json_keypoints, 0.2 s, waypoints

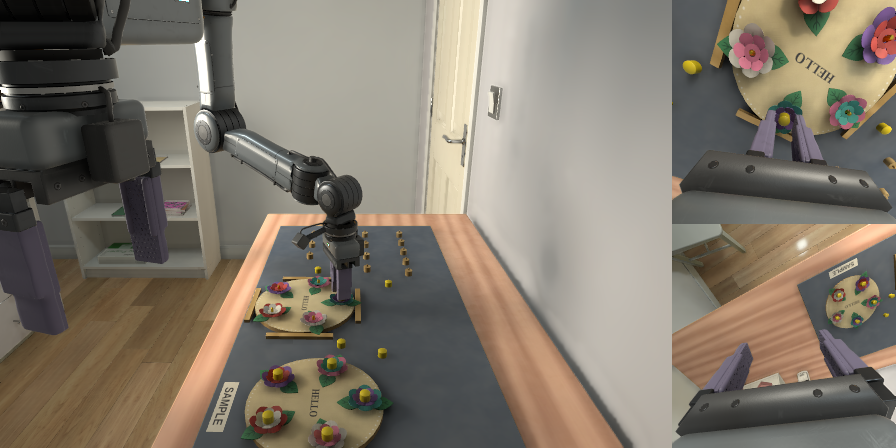R 326 -430 374, 0 0 -100, 0 100 0, 94. L 339 133 53, 0 0 -100, -58 82 0, 25. Base. Camera 580 -662 530, -28 89 -37, 96 29 -1
{"right": {"points": [325.6, -429.8, 493.8, 325.6, -486.7, 373.8, 325.7, -372.7, 373.8]}, "left": {"points": [338.9, 133.3, 172.8, 326.3, 152.0, 52.8, 352.6, 114.9, 52.9]}, "base": [0.0, 0.0, 0.000]}

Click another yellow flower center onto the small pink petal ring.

{"right": {"points": [325.4, -429.6, 493.5, 325.4, -486.6, 373.5, 325.5, -372.6, 373.5]}, "left": {"points": [340.7, 127.5, 181.8, 328.1, 146.8, 61.8, 353.4, 109.0, 61.7]}, "base": [-0.1, 0.1, 0.000]}
